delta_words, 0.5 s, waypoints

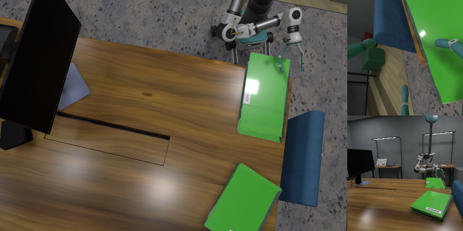R 704 1352 619, 17 46 -87, -9 89 45, 126, tips 0 -70 200, 60 35 200, -60 35 200. Base. Camera 1418, 1 97 25, 100 -1 0

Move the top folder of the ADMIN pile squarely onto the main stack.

R right 3 up 2 away 3 tipaway 0 open 1t500500500i499501500m500501500 B439582368
